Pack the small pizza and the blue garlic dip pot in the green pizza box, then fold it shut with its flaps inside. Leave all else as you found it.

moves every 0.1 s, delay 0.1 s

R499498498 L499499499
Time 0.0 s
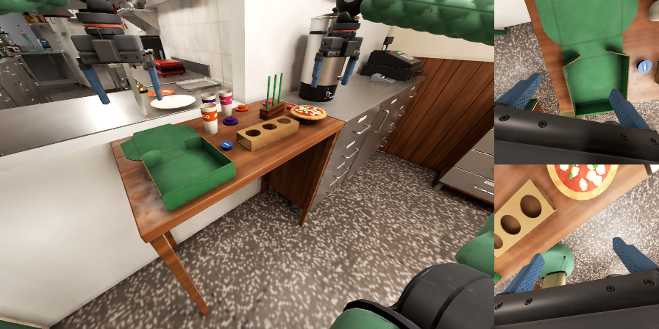C538 R569535403500600500596500527110e660506319 L428534357500600500596500528110e333501277 E484538

B500498501
B500493503
R500499499 B499485506
B498477509
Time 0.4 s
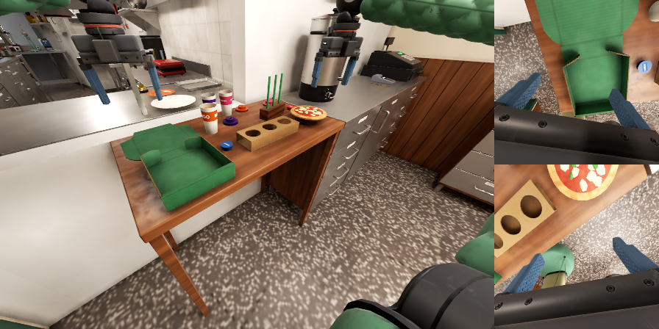C538 R569535403500600500596500527110e661506319 L428534357500600500596500528110e333501278 E484538

B498470511
L502498498 B498463513
B498457516
B498451519
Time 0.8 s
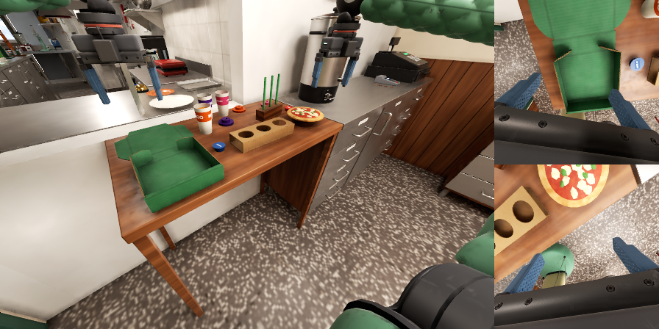C538 R569535403500600500596500527110e659506318 L428534357500600500596500528110e331501278 E484538

B498447521
B498444521
B498441522
B497438523
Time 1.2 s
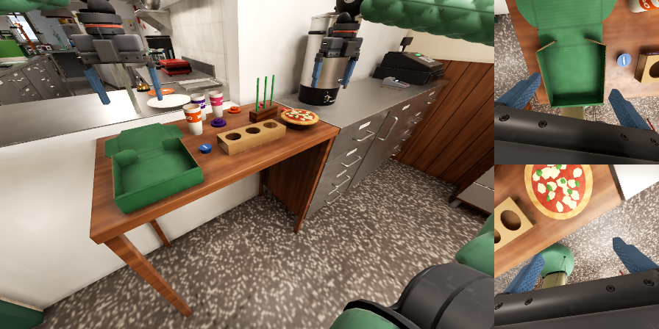C538 R569535403500600500596500527110e661506320 L428534357500600500596500528110e333501278 E484538

B497437524
B497439523
B498439523
B498443522
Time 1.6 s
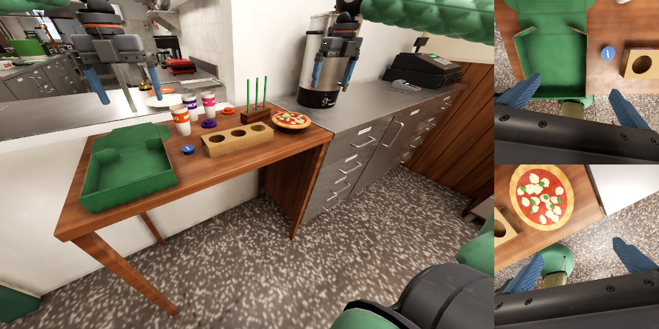C538 R569535403500600500596500527110e658506318 L428534357500600500596500528110e330501278 E484538

B498445521
B497449520
B498456517
B498461515
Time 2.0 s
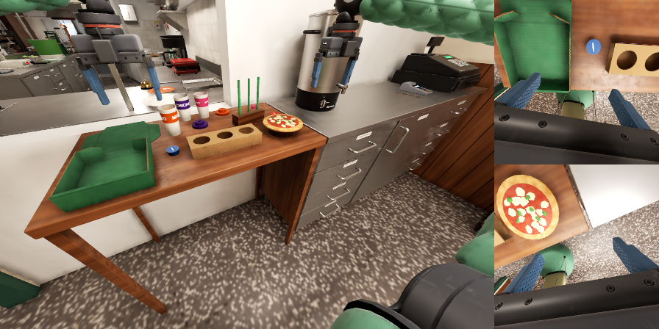C538 R569536403500600500596500527110e658506318 L428534357500600500596500528110e330501278 E484538

B498468512
B499474510
B499482507
B499490504
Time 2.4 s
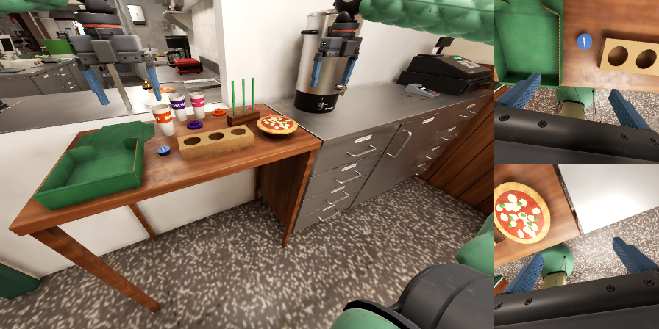C538 R569535403500600500596500527110e659506319 L428534357500600500596500528110e331501277 E484538

hold
hold
hold
hold
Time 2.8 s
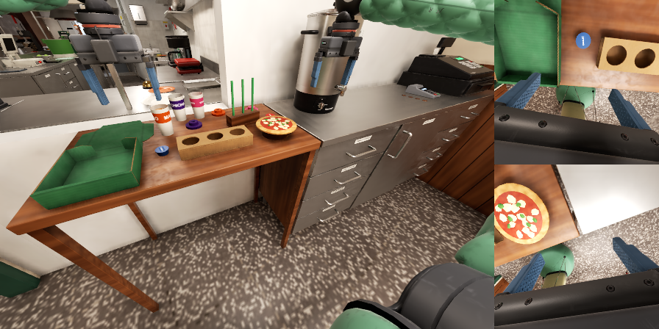C538 R569535403500600500596500527110e660506320 L428534357500600500596500528110e332501277 E484538

hold
hold
hold
hold
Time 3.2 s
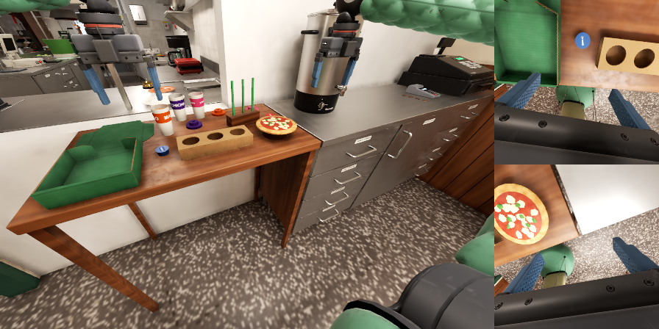C538 R569535403500600500596500527110e660506319 L428534357500600500596500528110e332501277 E484538

E501500
E516498
E541495
E565493
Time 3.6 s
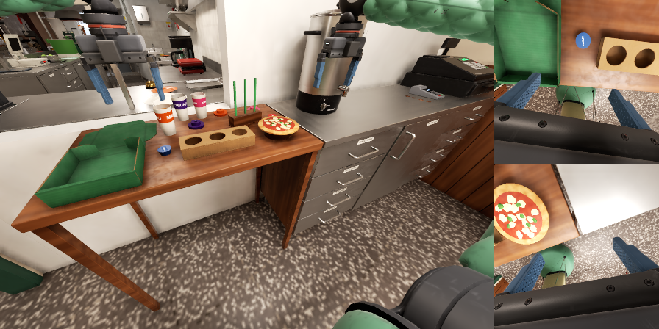C538 R574535401500600500597500525110e663506315 L432534359500600500597500525110e334501282 E486538

E572492
E556494
hold
hold
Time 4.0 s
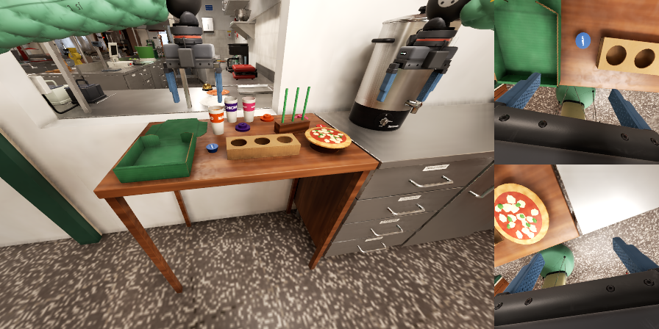C536 R616536376500600500600500499110e679507269 L468534372500600500600500499110e353501323 E501536

hold
hold
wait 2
R496498497 L507499500500496500500
R492498496 L517499502500492501500
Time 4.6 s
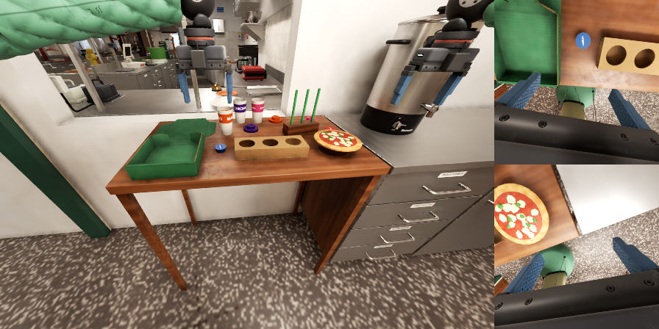C536 R620536372500600500600500496110e680507264 L472534372500600500600500496110e356501327 E502536

R486498494501501500500 L533498506500485502500
R481499492502502500500 L546498509501479502500e546480522
R477499490 L556498511501474502500e556476524
R477499490502501500500 L557497511501472502500e560476522
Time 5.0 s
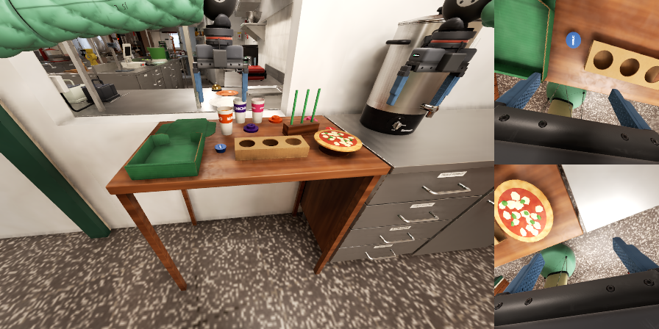C536 R615536370500600501600500495110e681506264 L485534375498600500599502516110e368496333 E502536

R476499491502502500500 L558497511501471502500e564478521
R476500491502502499500 L558497512501470503500e566480519
R477501492502502500500 L559497513501469503500e569483517
R478502494502501500500 L557497513501470502500e568486513
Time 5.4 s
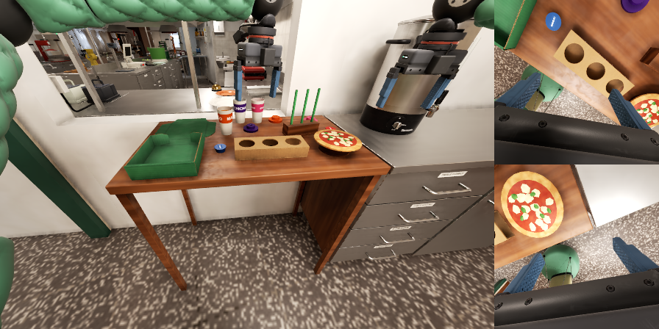C536 R607537367500600503600500492110e679504265 L506534380494600499586506550110e393485340 E502536

R479503494502502500500 L558498514501469502500e570488511
R479504495503502500500 L557498514501467503500e571491509
R480505495503502500500 L557500514501465503500e573494507
R480507496502502500500 L557502515501463503500e573499504
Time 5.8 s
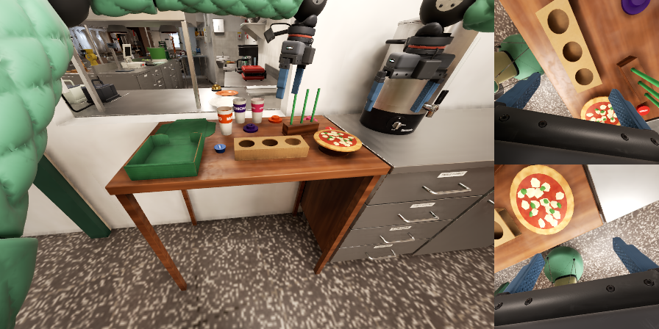C536 R597539365501600507599500489110e677502266 L533533386490599495550509586110e420478343 E502536

R480508497502502500500 L555503515502462503500e573502502
R482510498502502500500 L551504515502462503500e569507501
R483511499503502499500 L547506514501461503500e566510500
R485512500503502499500e498505513 L541508513501462503500
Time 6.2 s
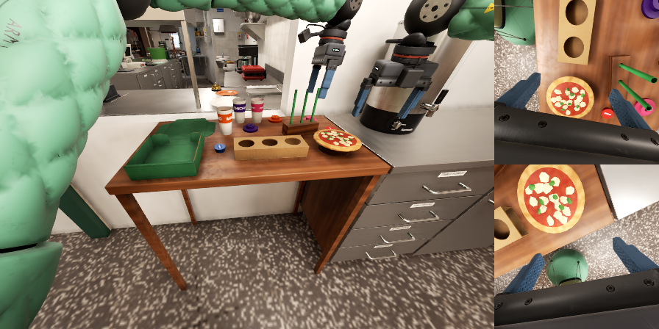C536 R589543364502599510599500486110e675500268 L557535393489599491497509600110e448477343 E502536

R485512501503502500500e500512515 L537510512501461504500
R487513502503502500500e500511514 L533512512501461504500
R489514502503502500500 L528515511502462503500
R490514503503502500500 L524517510502462503500
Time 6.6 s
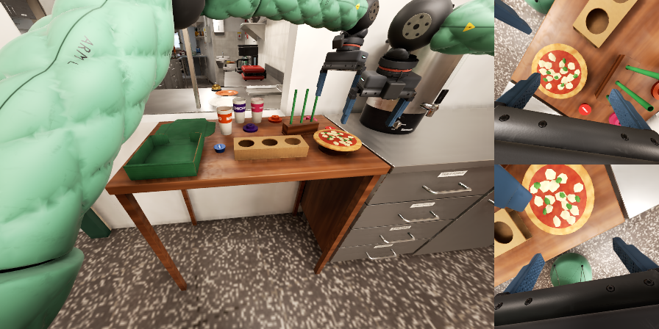C536 R584549365503599514599499483110e675502273 L573540399490598485444507583110e469480341 E502536

R490515503502502500500 L520520508501461503500
R491517505502502500500 L517524508501463503500
R492521506502502500500e497504511 L513530509501469503500e522531511
R494523506e497504511 L510535508501478502500e517536515
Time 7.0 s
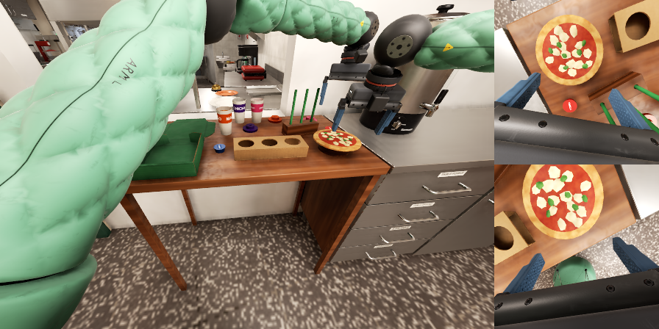C536 R580556367504598517598500481110e674503276 L582548403494598482409502542110e479486342 E502536

R495523506 L505538508500487501500e513535514
R495520506501500500500 L502534506
R497514503 L500525503
R498508501 L499514501
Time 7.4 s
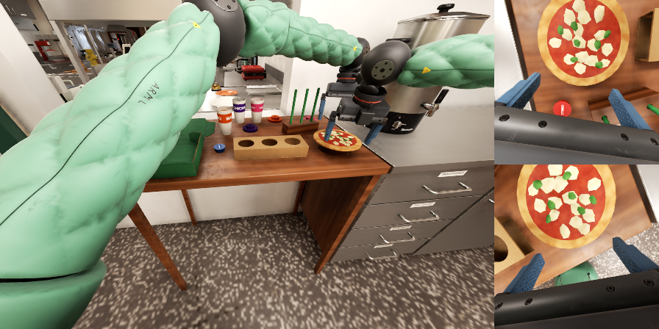C536 R578566370504598518598500479110e673504279 L586564406496598481402500521110e482495346 E502536

R499503499 L498505499501500500500
L499501499
hold
hold
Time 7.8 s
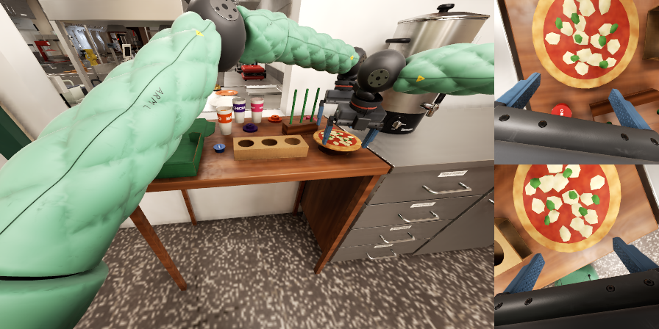C536 R578568370504598519598500479110e673505280 L586568407496598481402500521110e482497347 E502536

hold
hold
R498497499 L498497498
L498496497
R498497498
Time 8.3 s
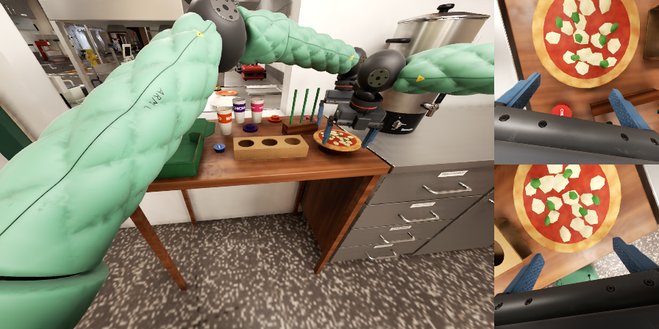C536 R578568370504598519598500479110e673505280 L586568407496598481402500521110e482497347 E502536

L498498498
R499498499
hold
R499500499 L499500499
R499502499 L499503500
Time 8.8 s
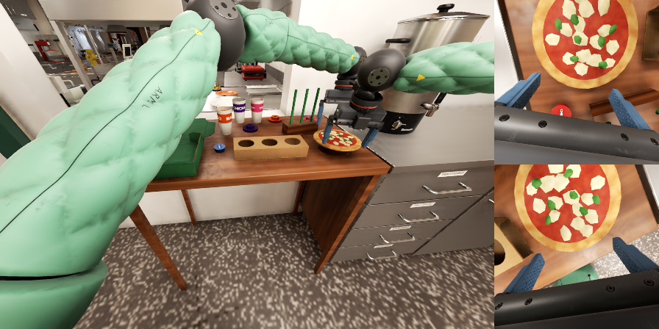C536 R578568370504598519598500479110e673505280 L586568407496598481402500521110e482496347 E502536

R499507500 L499507500
R499513500 L499513500e505524510
R499516500 L499517499e503527512
R499516501 L498517497e503524510
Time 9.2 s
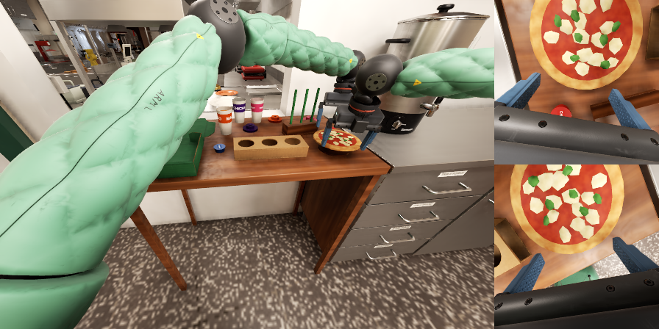C536 R578570370504598519598500479110e673506281 L586570407496598482402500521110e482499348 E502536

R500511503 L497511495
R501505504 L497504492
R501499505 L497499492
R500496504 L498496493
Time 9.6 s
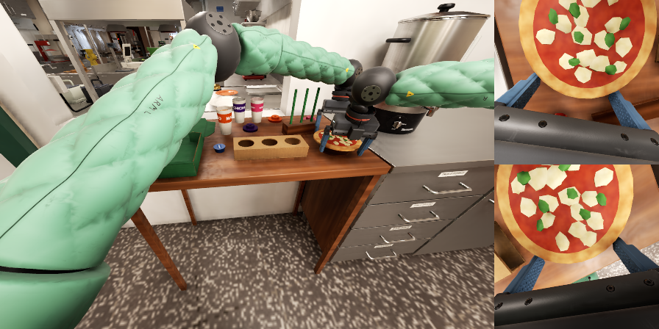C536 R578577371504598519598500479110e673508282 L585577406496598481402500521110e479502350 E502536

R500492505500501499500 L498493494
R500487504e496495504 L498488494
R500484504e497494502 L498485494
R500485503e498497502 L498486494
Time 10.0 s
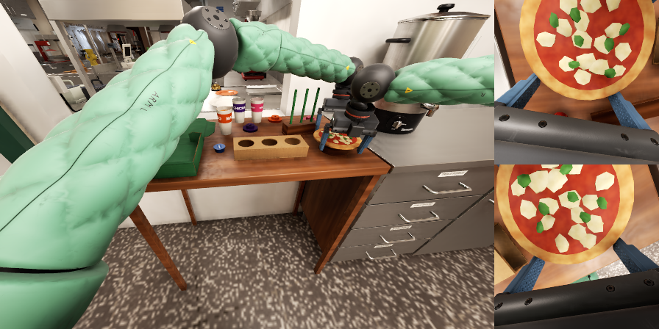C536 R578575372504598517598500479110e672506283 L585575405497598483402500521110e478500350 E502536

R501488503e499499502 L499490495
L499495495
hold
R500498502
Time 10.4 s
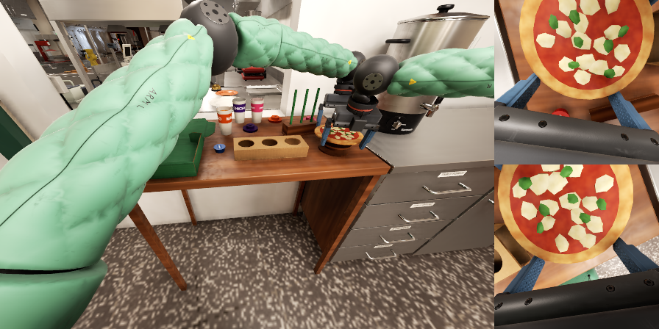C536 R579571373504598517598500479110e672505282 L585571405496598483402500521110e478499349 E502536

hold
R499496501 L498496496
R499492499 L498492495
R498487497 L497487493
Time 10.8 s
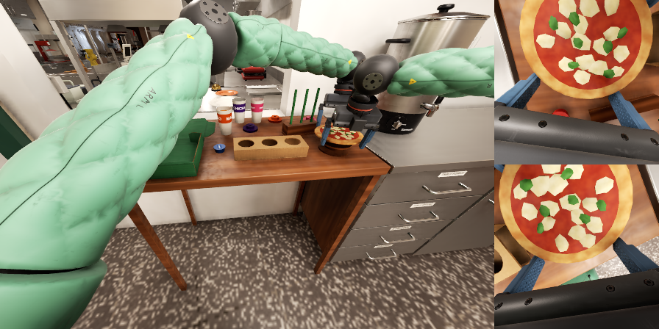C536 R578571373504598517598500479110e672505282 L585571404496598482402500521110e478498349 E502536

R495480494 L494480490
R490474491 L489474487
R482469488e493487502 L482470484
R474468486e489481504 L474468482
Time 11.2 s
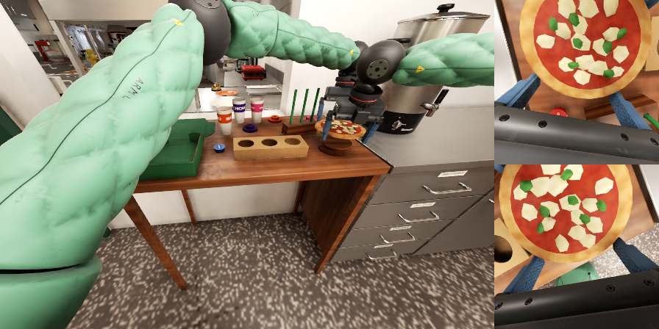C536 R577565370504598518598500479110e671503281 L583564402496598482402500521110e475494348 E502536

R466469485501499500500e484479509 L466469482
R460473486e481478514 L459473483499499500500
R454478487500498500500e476477520 L452479485499498500500
R451484489500497500500e472477523 L448484487499498500500
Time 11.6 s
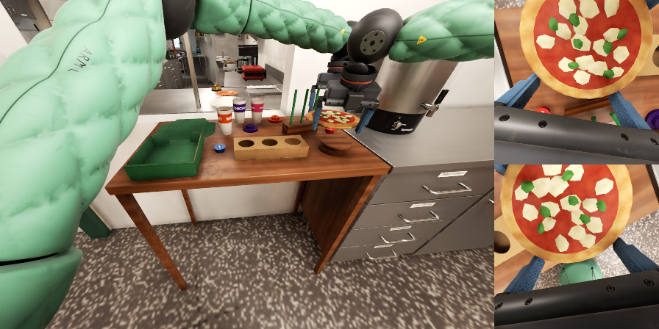C536 R562552364504598518598500479110e665493284 L568552395496598482402500520110e460483345 E502536

R449489491501497500500e469479526 L445489489499498500500
R448492492501497500500e467479528 L444491490499497500500
R446494493500496500500e464480530 L442493491499497501500
R447496494500496500500e463482529 L443496492499497501500
